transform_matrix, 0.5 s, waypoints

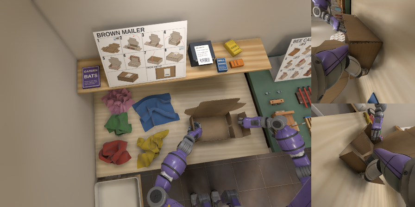R 567 -170 26, 31 4 -95, 5 100 6, 0, tips 15 36 124, 21 51 126, 4 51 125, -13 49 122. L 589 154 29, 75 6 -66, -3 100 5, 5, tips 17 -38 123, 20 -58 125, 4 -59 124, -13 -59 121. Base. Camera 376 407 1216, 32 -3 -95, -13 -99 -1
right matrix: -0.948 0.049 0.314 0.567 0.065 0.997 0.040 -0.170 -0.311 0.058 -0.949 0.026; gripper: 0.000; thumb: 0.015 0.036 0.124; index: 0.021 0.051 0.126; middle: 0.004 0.051 0.125; ring: -0.013 0.049 0.122
left matrix: -0.662 -0.034 0.749 0.589 0.014 0.998 0.057 0.154 -0.749 0.048 -0.660 0.029; gripper: 0.005; thumb: 0.017 -0.038 0.123; index: 0.020 -0.058 0.125; middle: 0.004 -0.059 0.124; ring: -0.013 -0.059 0.121
base: 0.000 0.000 0.000

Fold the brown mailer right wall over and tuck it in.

right matrix: -0.951 0.057 0.304 0.568 0.047 0.998 -0.040 -0.166 -0.306 -0.024 -0.952 0.036; thumb: 0.017 0.057 0.116; index: 0.019 0.036 0.119; middle: 0.005 0.044 0.123; ring: -0.012 0.044 0.120
left matrix: -0.643 -0.035 0.765 0.590 0.018 0.998 0.061 0.157 -0.766 0.053 -0.641 0.020; gripper: 0.000; thumb: 0.017 -0.052 0.118; index: 0.020 -0.050 0.122; middle: 0.005 -0.056 0.123; ring: -0.012 -0.057 0.120
